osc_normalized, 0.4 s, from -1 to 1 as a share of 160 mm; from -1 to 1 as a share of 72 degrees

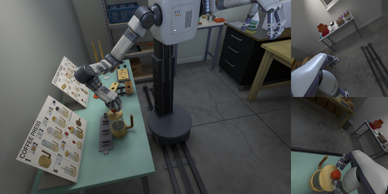R 341 -560 199, 0 -1 -100, 73 69 -1, 34, tips 15 22 124, 24 71 125, 6 71 125, -10 40 66, -21 39 60. L 610 -13 545, 0 0 -100, -100 0 0, 96, tips 15 12 123, 21 -106 124, 4 -106 125, -13 -107 122, -28 -104 102. Base. Camera 1015 -647 776, -72 29 -63, 43 90 -8

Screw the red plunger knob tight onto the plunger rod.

[0.000, 0.008, 0.002, 0.003, 0.004, 0.592, 0.28, 0.000, 0.000, 0.000, 0.000, 0.000, 0.000, 0.000, 0.000, 0.000, 0.000, 0.000, 0.000, 0.000, 0.000, 0.000, 0.000, 0.000, 0.000, 0.000, 0.000, 0.000, -1.00, 0.000, 0.000, 0.000, 0.000, 0.000, 0.000, 0.000, 0.000, 0.000, 0.000, 0.000, 0.000, 0.000, 0.000, 0.000, 0.000, 0.000, 0.000]
